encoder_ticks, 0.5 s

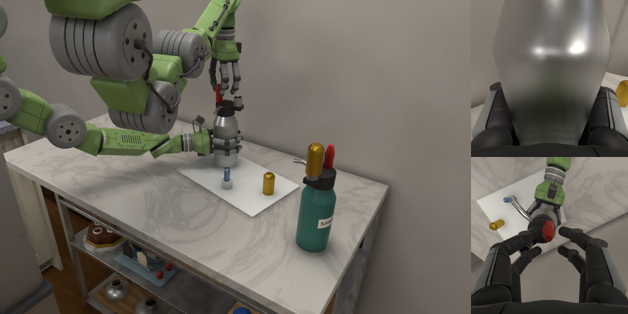R joints -15 34 64 14 121 146 76, 618 -57 1181, 0 0 -100, 50 86 0, 29, tips 19 -23 146, 18 23 147, -18 22 146, -18 -22 147. L joints -17 -2 39 33 132 -42 -26, 636 -101 1011, 68 -73 0, -73 -68 0, 30, tips 19 27 144, 18 -19 143, -18 -20 143, -18 19 143. Torso joints 846. Base. Camera -293 -674 1556, 74 46 -49, 54 -84 2
1879,2437,2779,2204,3425,3714,2913,29,19,-23,146,18,23,147,-18,22,146,-18,-22,147,1856,2025,2493,2420,3552,1575,1751,30,19,27,144,18,-19,143,-18,-20,143,-18,19,143,846,0,0,2048

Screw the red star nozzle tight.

1858,2448,2775,2192,3441,3695,2175,29,19,-23,146,18,23,146,-18,22,146,-18,-22,146,1856,2021,2497,2420,3548,1577,1755,15,19,-2,130,16,9,133,-20,9,132,-20,-8,134,846,0,0,2048
